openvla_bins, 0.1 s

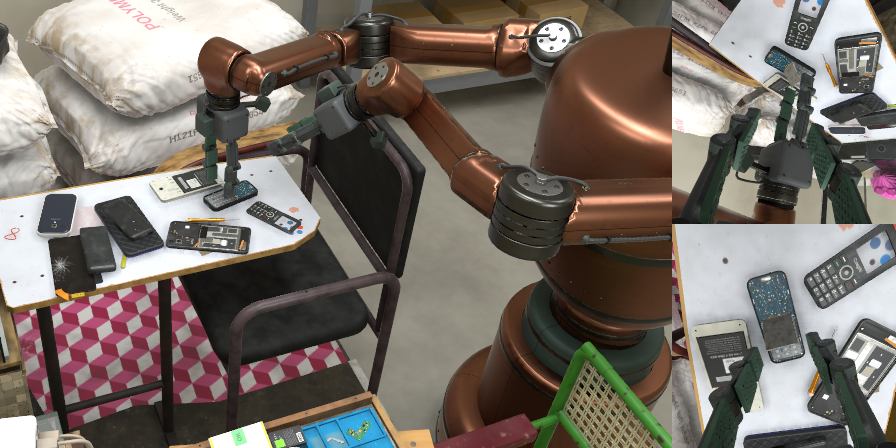R -230 -89 1704, -11 76 64, 64 55 -54, 53. L -89 -159 1585, -68 25 69, -50 52 -69, 57. Camera 1116, 11 -76 -65

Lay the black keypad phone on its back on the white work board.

131 116 120 128 128 128 148 128 128 128 128 128 128 104
